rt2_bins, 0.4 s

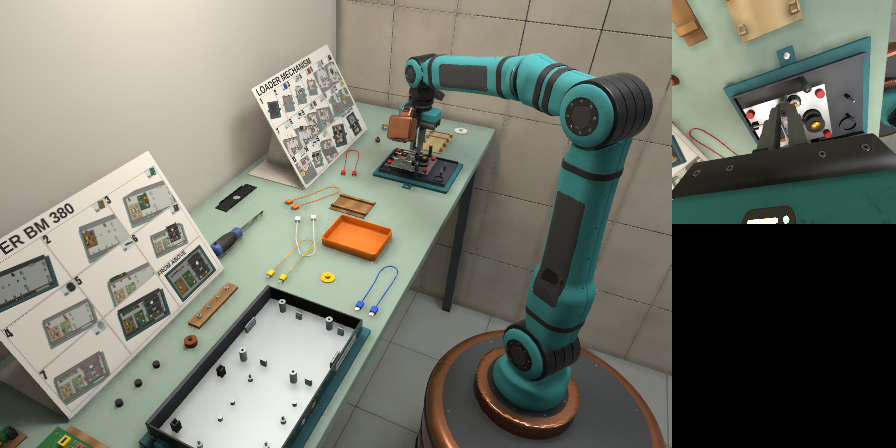R 628 -98 910, 0 0 -100, -93 -36 0, 11. Base. Camera -303 898 1613, 64 -49 -59, -60 -80 0

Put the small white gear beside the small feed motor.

0 128 128 126 128 128 128 237 128 128 128
